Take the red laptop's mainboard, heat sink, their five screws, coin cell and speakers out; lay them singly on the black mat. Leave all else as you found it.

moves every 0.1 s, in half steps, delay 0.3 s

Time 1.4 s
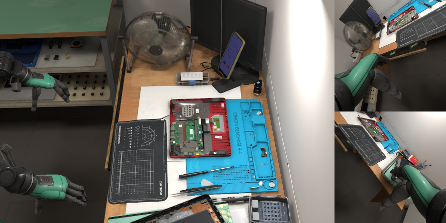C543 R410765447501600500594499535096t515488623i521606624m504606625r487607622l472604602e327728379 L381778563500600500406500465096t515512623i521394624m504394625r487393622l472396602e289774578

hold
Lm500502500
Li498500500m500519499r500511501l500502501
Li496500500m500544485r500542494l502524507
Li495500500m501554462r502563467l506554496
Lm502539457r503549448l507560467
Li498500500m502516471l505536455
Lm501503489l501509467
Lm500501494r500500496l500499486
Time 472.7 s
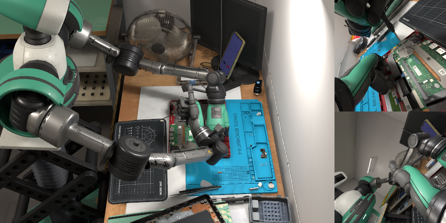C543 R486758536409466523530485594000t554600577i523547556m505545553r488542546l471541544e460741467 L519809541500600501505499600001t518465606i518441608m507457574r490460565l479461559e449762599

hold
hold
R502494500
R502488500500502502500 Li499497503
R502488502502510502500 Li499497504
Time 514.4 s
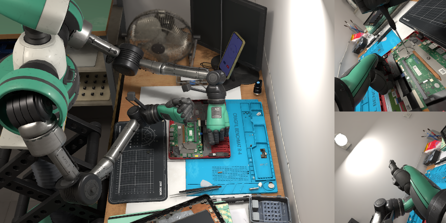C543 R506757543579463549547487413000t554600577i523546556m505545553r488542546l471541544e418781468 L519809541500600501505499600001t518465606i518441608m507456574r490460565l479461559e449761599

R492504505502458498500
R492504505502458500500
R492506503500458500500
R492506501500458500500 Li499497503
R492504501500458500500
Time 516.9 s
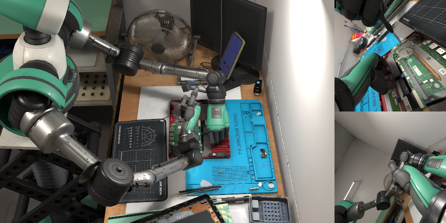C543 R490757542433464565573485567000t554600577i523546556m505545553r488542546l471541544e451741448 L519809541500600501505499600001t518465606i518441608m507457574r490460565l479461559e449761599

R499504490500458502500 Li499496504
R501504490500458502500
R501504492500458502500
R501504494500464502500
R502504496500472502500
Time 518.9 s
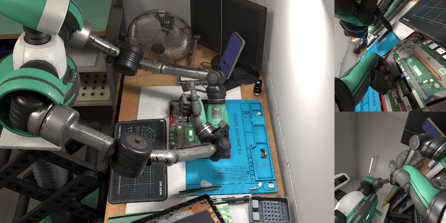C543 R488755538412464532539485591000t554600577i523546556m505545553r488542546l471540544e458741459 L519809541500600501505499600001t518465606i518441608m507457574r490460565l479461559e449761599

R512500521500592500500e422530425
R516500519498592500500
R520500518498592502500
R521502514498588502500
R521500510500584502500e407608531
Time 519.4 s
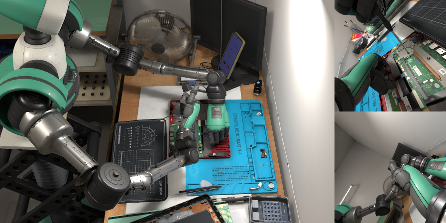C543 R492755546455464582589483542000t554600577i523546556m505545553r488542546l471540544e440747439 L519809541500600501505499600001t518465606i518441608m507457574r490460565l479461559e449761599

R522500504500584502500e407610560
R524500500502588502500e414608587
R527502493502590502500
R527504489502592502500
R527504485500594504500
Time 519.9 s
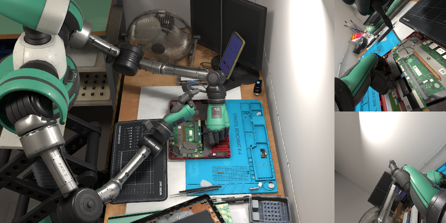C543 R499755549522464591594484471000t554600577i523546556m505545553r488542546l471540544e418772448 L519809541500600501505499600001t518465606i518441608m507457574r490460565l479461559e449761599

R522504484502594504500
R520502482502594504500e497522649
R518502478502592502500e516504643
R514500479502584502500e536488619
R508502481502572502500e553478587
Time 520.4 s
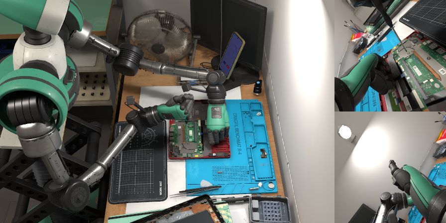C543 R507755544580464548546485413000t554600577i523546556m505545553r488542546l471540544e409786481 L519809541500600501505499600001t518465606i518441608m507457574r490460565l479461559e449761599

R505500487502554502500e558476553
R503500492500536502500e549478529 Li499496502
R504502496e531488507
R502502502500500500500e517496490 L498510502
R500504504502490500500e508502477
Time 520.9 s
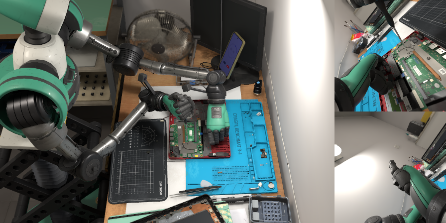C543 R509755537593464494488486402000t554600577i523546556m505545553r488542546l471540544e420782500 L519809541500600501505499600001t518465606i518441608m507457574r490460565l479461559e449761599

R500504504502486500500 Li499496503
R500504502500488500500e504500478 L498512502
hold
hold
Li499497503
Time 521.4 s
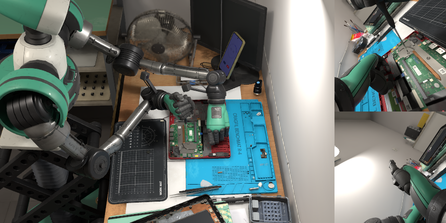C543 R510756538593464496491486401000t554600577i523546556m505545553r488542546l471540544e423782496 L519810541500600501505499600001t518465606i518440607m507456574r490460565l479461559e449762599

Li499497504
R502502500500498500500
R500504498500496500500
R500506498500494500500
R500506500500492500500
R502504502500492500500
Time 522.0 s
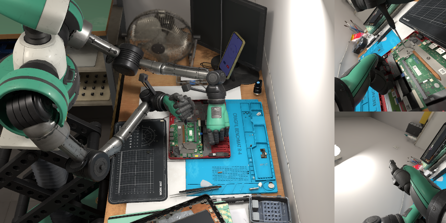C543 R509757538593464499494486401000t554600577i523546556m505545553r488542546l471540544e423782495 L519809541500600501505499600001t518465606i518441608m507456574r490460565l479461559e449761599

R500504502500494502500
R500504502500496502500 L500512502
R500504502498496500500
R502504502500496500500 Li499497503
R502504500500498500500
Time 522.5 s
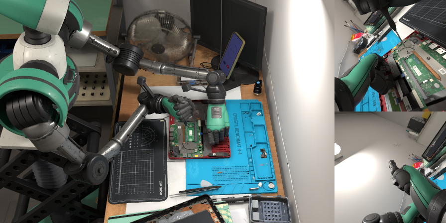C543 R509757538593464504499486401000t554600577i523546556m505545553r488542546l471540544e422782492 L519809541500600501505499600001t518465606i518441608m507457574r490460565l479461559e449761599

hold
hold
hold
R504504500
R506504499
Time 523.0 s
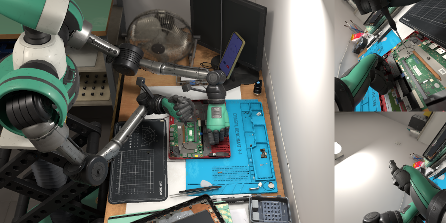C543 R509758539593465506501485401000t554600577i523546556m505545553r488542546l471540544e421782492 L519809541500600501505499600001t518465606i518441608m507457574r490460565l479461559e449761599

R504504502500494500500
R502504502500486500500
R498504504500474498500
R497502506500466498500
R497504508500460498500
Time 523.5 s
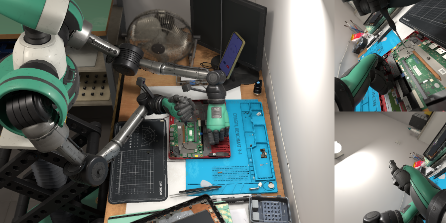C543 R509758539593465510505485401000t554600577i523546556m505545553r488542546l471540544e421783490 L519809541500600501505499600001t518465606i518441608m507457574r490460565l479461559e449761599

R495504511500458498500
R495504511500458498500 L498512502
R493504509500458500500
R493504507500458500500 Li499498503
R493504507500458498500
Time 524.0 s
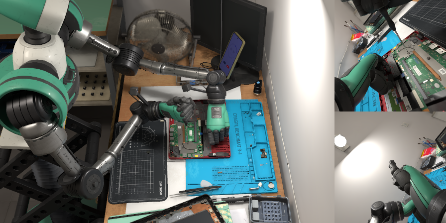C543 R508758542586464537533485407000t554600577i523546556m505545553r488542546l471540544e419783479 L519809541500600501505499600001t518465606i518441608m507457574r490460565l479461559e449761599

R493504507500458498500
R491504507500458498500
R490504505500458500500
R490504503500458500500
R490504503500456500500
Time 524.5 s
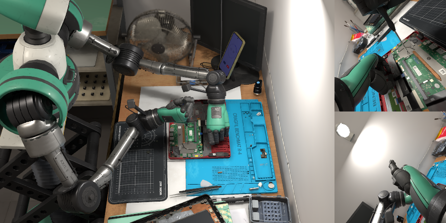C543 R505758545568465564564485425000t554600577i523546556m505545553r488542546l471540544e419779463 L519809541500600501505499600001t518465606i518441608m507457574r490460565l479461559e449761599

R490504503500456498500 Li499497503
R490504503500458498500
R490504501500458500500
R490504501500458500500
R492504499500458500500
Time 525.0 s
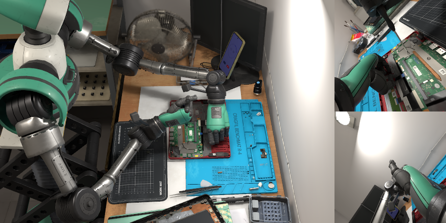C543 R501758547537465586588484455000t554600577i523546556m505545553r488542546l471540544e422770447 L519809541500600501505499600001t518465606i518441608m507457574r490460565l479461559e449761599

R492504499500458500500
R492504497500458500500
R492504497500458500500
R492504497500458500500 Li499496503
R492504497500456502500
